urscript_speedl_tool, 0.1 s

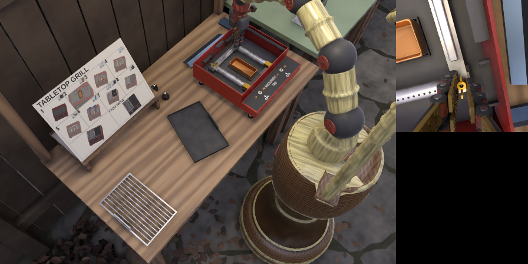R 183 1313 1263, 0 100 0, -61 0 79, 11. Base. Camera 2218, 0 87 50, 100 0 0

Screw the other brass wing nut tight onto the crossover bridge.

speedl(in_tool([0.000, 0.000, 0.000, 0.00, -0.01, 1.83]), a=5)
rq_move(255)
set_base([0.000, 0.000, 0.00])
